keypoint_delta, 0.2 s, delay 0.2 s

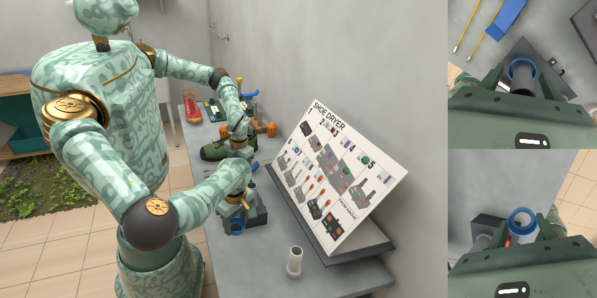R 4 662 551, 0 100 1, -75 1 -66, 57. L 27 668 824, 0 100 1, 69 1 -72, 75. Base. Camera 772, -3 57 82, 100 5 0

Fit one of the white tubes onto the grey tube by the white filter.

R526421549485500501511499497 L512441543507499507494500494 B500500500
